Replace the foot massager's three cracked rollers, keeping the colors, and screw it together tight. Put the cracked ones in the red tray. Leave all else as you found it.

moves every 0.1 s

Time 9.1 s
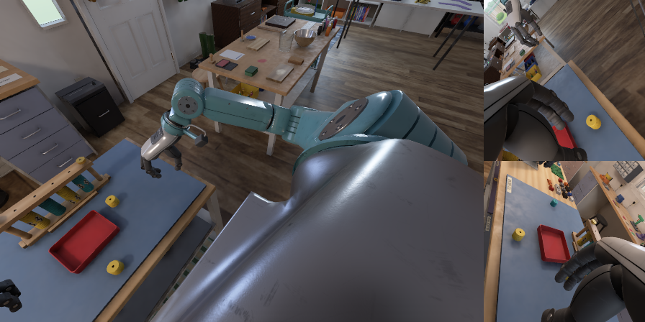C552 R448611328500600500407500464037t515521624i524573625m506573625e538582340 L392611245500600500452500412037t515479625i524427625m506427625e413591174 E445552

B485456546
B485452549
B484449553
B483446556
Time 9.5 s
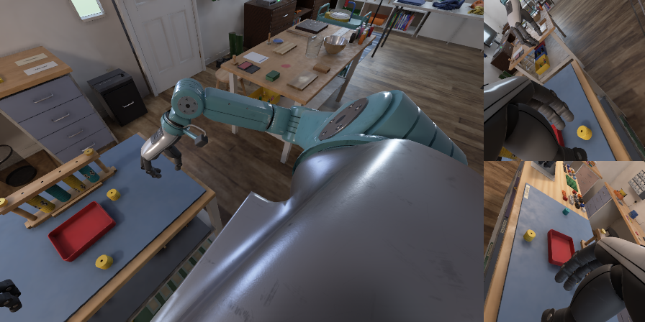C552 R448611328500600500407500464037t515521624i524573625m506573625e538582339 L392611245500600500452500412037t515479625i524427625m506427625e412591174 E445552

B482443559
B481441561
B481439563
B480437566
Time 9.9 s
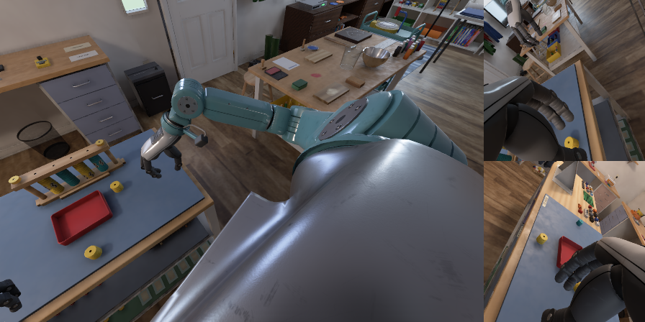C552 R448611328500600500407500464037t515521624i524573625m506573625e538582339 L392611245500600500452500412037t515479625i524427625m506427625e411591175 E445552

B480434568
B480433569
B479432570
B479431572
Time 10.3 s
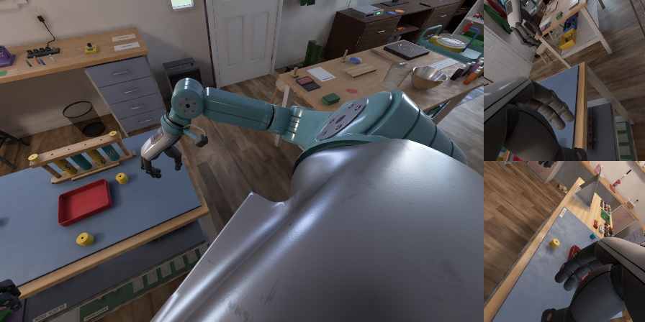C552 R448611328500600500407500464037t515521624i524573625m506573625e538582339 L392611245500600500452500412037t515479625i524427625m506427625e411591175 E445552

B479430573
B479429573
B478429573
B478429573
